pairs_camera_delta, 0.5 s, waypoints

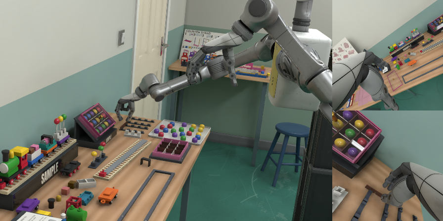R -211 40 2449, -14 94 30, -96 -20 19, 18, tips 16 34 134, 26 68 136, 7 68 136, -11 44 71. L 134 -89 1386, -8 95 29, 99 12 -11, 104, tips 9 10 133, 25 -112 135, 6 -113 135, -11 -113 131. Base. Camera 802, 8 -96 -28

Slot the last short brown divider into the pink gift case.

R: position x=-2 y=+25 z=+8 rotation rx=+0.0 ry=-0.1 rz=+0.4 grip=+1 thumb thumb_x=+0 thumb_y=+0 thumb_z=+0 index index_x=+0 index_y=+0 index_z=+0 middle middle_x=+0 middle_y=+0 middle_z=+0 ring ring_x=+0 ring_y=+0 ring_z=+0 | L: position x=+0 y=+0 z=+0 rotation rx=+0.0 ry=+0.0 rz=+0.1 | base forward=+0 left=+0 turn_left=+0.0
